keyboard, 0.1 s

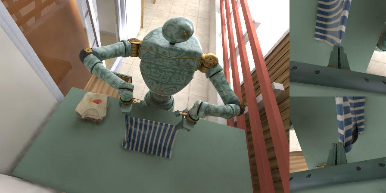R -51 815 444, 6 99 -9, -10 -9 -99, 2. L 238 817 367, -29 96 -2, 22 8 97, 3. Base. Camera 1811, 4 82 57, 100 -5 0

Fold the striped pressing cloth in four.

R> a1 r8 s3 e4 x2 L> r8 s3
